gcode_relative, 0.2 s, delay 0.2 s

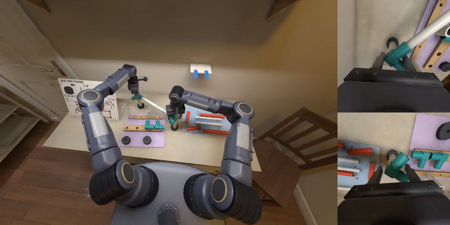R 466 16 142, 0 1 -100, -26 97 0, 65. L 641 321 139, 0 -1 -100, -97 -26 0, 50. Base. Camera 48 10 780, 58 6 -81, 11 -99 0

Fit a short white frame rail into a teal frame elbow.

T1 G91 G1 X0.7 Y-6.8 Z22.2 A-0.1 B0.3 C-1.9 S64.6
T2 G91 G1 X0.0 Y0.0 Z0.0 A0.0 B0.0 C0.0 S40.0
